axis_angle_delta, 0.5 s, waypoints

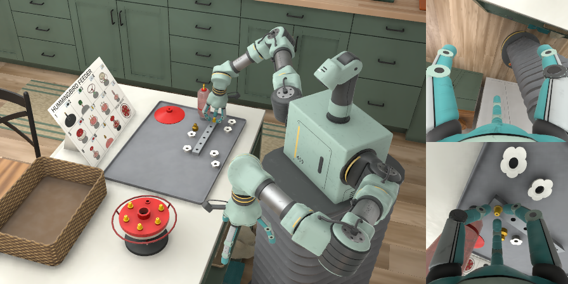R 52 -706 43, 5 -17 -98, 66 75 -10, 26, tips 0 -21 147, 18 11 147, -18 11 146. L 429 142 324, 0 0 -100, 0 -100 0, 142, tips 0 82 147, 71 -41 147, -71 -41 147. Base. Camera 921 884 1362, -37 -68 -63, -88 47 1

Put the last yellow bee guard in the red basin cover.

right position: 0.0 0.0 -0.6; rotation: -0.82 -0.09 0.56 0.1; gripper: 2.6; thumb: 0.0 0.0 0.0; index: 0.0 0.0 0.0; middle: 0.0 0.0 0.0
left position: 0.0 0.1 0.0
base: 0.0 0.0 0.0
